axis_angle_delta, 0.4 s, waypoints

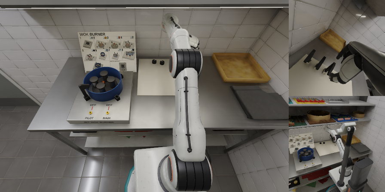R 777 -246 159, -2 -17 -99, -10 -98 17, 47, tips 21 19 177, 21 114 178, 9 62 105, -14 57 93, -31 56 85. Base. Camera 17 149 711, 60 -6 -80, -10 -100 0

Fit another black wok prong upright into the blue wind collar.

position: 0.1 0.2 0.0; rotation: -0.55 -0.56 0.62 0.1; gripper: 4.7; thumb: 0.0 0.1 0.0; index: 0.0 0.0 0.0; middle: 0.0 0.0 0.0; ring: 0.0 0.0 0.0; little: 0.0 0.0 0.0
base: 0.0 0.0 0.0
